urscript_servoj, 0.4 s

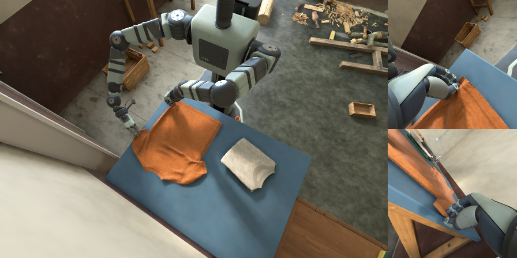R joints 86 53 55 76 -13 -38 -102, 564 -210 841, 21 45 -87, 35 80 49, 7, tips 12 29 105, 18 49 105, 4 49 105, -11 49 102. L joints 108 -5 59 108 25 5 -68, 313 -142 842, 0 9 -100, 1 100 9, 0, tips 16 -40 100, 19 -50 105, 3 -43 102, -10 -46 103. Torso joints 708. Base. Camera 690 268 1748, -30 -23 -93, -51 86 -5
servoj([1.5075, 0.9207, 0.9516, 1.3313, -0.2257, -0.6709, -1.7757]) # right
rq_move(231) # right
set_thumb([0.012, 0.029, 0.105]) # right
set_index([0.018, 0.049, 0.105]) # right
set_middle([0.004, 0.049, 0.105]) # right
set_ring([-0.011, 0.049, 0.102]) # right
servoj([1.8797, -0.0949, 1.0355, 1.8936, 0.4304, 0.0840, -1.1939]) # left
rq_move(255) # left
set_thumb([0.016, -0.040, 0.100]) # left
set_index([0.019, -0.050, 0.105]) # left
set_middle([0.003, -0.043, 0.102]) # left
set_ring([-0.010, -0.046, 0.103]) # left
set_torso([0.708])
set_base([0.000, 0.000, 0.0000])

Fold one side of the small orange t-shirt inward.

servoj([1.5103, 0.9185, 0.9515, 1.3330, -0.2239, -0.6678, -1.7735]) # right
rq_move(255) # right
set_thumb([0.012, 0.029, 0.104]) # right
set_index([0.018, 0.040, 0.104]) # right
set_middle([0.004, 0.040, 0.105]) # right
set_ring([-0.011, 0.041, 0.102]) # right
servoj([1.8823, -0.0969, 1.0317, 1.8949, 0.4366, 0.0785, -1.1916]) # left
set_thumb([0.018, -0.066, 0.084]) # left
set_index([0.016, -0.027, 0.094]) # left
set_middle([0.004, -0.038, 0.100]) # left
set_ring([-0.010, -0.043, 0.102]) # left
set_base([0.000, 0.000, -0.0002])
